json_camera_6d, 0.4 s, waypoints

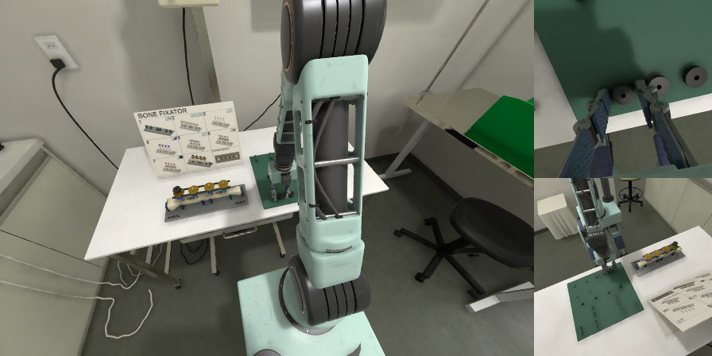R 58 71 762, 1 64 77, 97 -20 16, 38. Base. Camera 1421, 0 -64 -76
{"arm": {"position": [0.058, 0.071, 0.762], "rotation": [-0.255, -0.739, 0.624, 0.967, -0.199, 0.159], "gripper": 0.038}, "base": [0.000, 0.000, 0.000]}

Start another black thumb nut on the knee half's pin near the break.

{"arm": {"position": [0.058, 0.071, 0.762], "rotation": [-0.255, -0.745, 0.617, 0.967, -0.200, 0.158], "gripper": 0.000}, "base": [0.000, 0.000, 0.000]}
